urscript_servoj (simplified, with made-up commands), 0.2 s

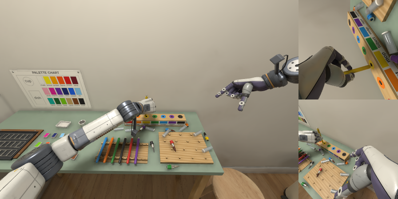R joints 90 65 -75 76 122 -73 7, 588 -330 261, -26 56 -79, 95 31 -9, 72, tips 15 -12 123, 15 106 124, 6 44 74, -10 40 66, -21 39 60. L joints 60 23 -63 89 27 -46 -33, 720 25 122, 83 18 -52, -21 98 1, 0, tips 15 -36 124, 17 -57 125, 7 -45 62, -10 -42 56, -22 -42 51. Torso joints 627. Base. Camera 139 1 559, 84 1 -55, 1 -100 0
right: servoj([1.5776, 1.1268, -1.3110, 1.3299, 2.1219, -1.2748, 0.1227])
right: rq_move(64)
right: set_thumb([0.015, -0.012, 0.123])
right: set_index([0.015, 0.106, 0.124])
right: set_middle([0.006, 0.044, 0.074])
right: set_ring([-0.010, 0.040, 0.066])
right: set_little([-0.021, 0.039, 0.060])
left: servoj([1.0519, 0.4077, -1.0919, 1.5518, 0.4779, -0.7943, -0.5681])
left: rq_move(254)
left: set_thumb([0.015, -0.036, 0.124])
left: set_index([0.017, -0.057, 0.125])
left: set_middle([0.007, -0.045, 0.062])
left: set_ring([-0.010, -0.042, 0.056])
left: set_little([-0.022, -0.042, 0.051])
set_torso([0.627])
set_base([0.000, 0.000, 0.0000])

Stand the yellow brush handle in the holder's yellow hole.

right: set_middle([0.006, 0.043, 0.075])
left: servoj([1.0399, 0.4060, -1.0891, 1.5453, 0.4474, -0.7642, -0.5652])
left: rq_move(255)
left: set_thumb([0.018, -0.047, 0.120])
left: set_index([0.018, -0.046, 0.121])
left: set_ring([-0.010, -0.043, 0.056])
left: set_little([-0.021, -0.042, 0.051])
